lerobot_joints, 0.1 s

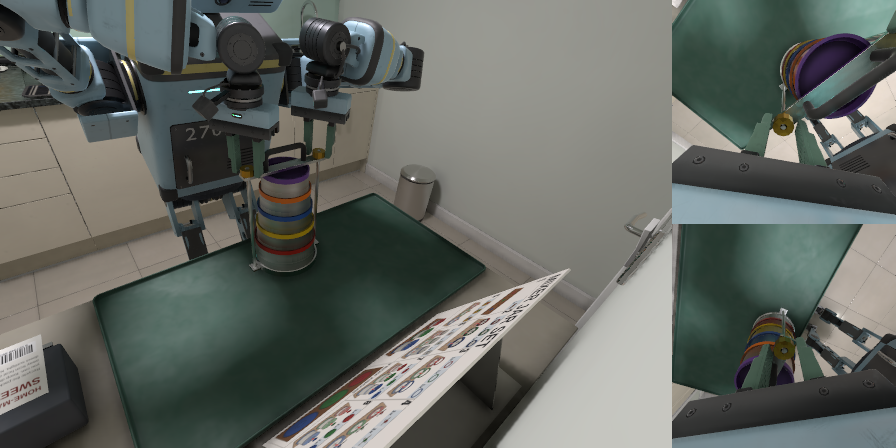R joints 151 23 -112 106 -55 78 124, 414 -76 265, -1 -1 -100, -79 -62 1, 34. L joints 122 28 -77 109 106 -103 -148, 410 90 265, 0 0 -100, -78 -62 0, 34. Torso joints 451. Base. Camera 953 -313 572, -60 53 -59, 61 79 9
{"right_j1.pos": 151.5, "right_j2.pos": 22.9, "right_j3.pos": -112.2, "right_j4.pos": 106.3, "right_j5.pos": -55.0, "right_j6.pos": 77.8, "right_j7.pos": 123.8, "right_grip.pos": 31, "left_j1.pos": 122.4, "left_j2.pos": 27.9, "left_j3.pos": -77.4, "left_j4.pos": 108.7, "left_j5.pos": 105.6, "left_j6.pos": -103.5, "left_j7.pos": -147.9, "left_grip.pos": 30, "t1.pos": 451.3, "forward.pos": 0.0, "left.pos": 0.0, "turn_left.pos": 0.0}

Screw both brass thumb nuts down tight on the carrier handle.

{"right_j1.pos": 147.3, "right_j2.pos": 24.4, "right_j3.pos": -107.1, "right_j4.pos": 106.6, "right_j5.pos": -58.5, "right_j6.pos": 81.2, "right_j7.pos": 98.4, "right_grip.pos": 31, "left_j1.pos": 125.3, "left_j2.pos": 28.4, "left_j3.pos": -80.5, "left_j4.pos": 109.1, "left_j5.pos": 106.9, "left_j6.pos": -101.0, "left_j7.pos": -120.9, "left_grip.pos": 30, "t1.pos": 451.3, "forward.pos": 0.0, "left.pos": 0.0, "turn_left.pos": 0.0}
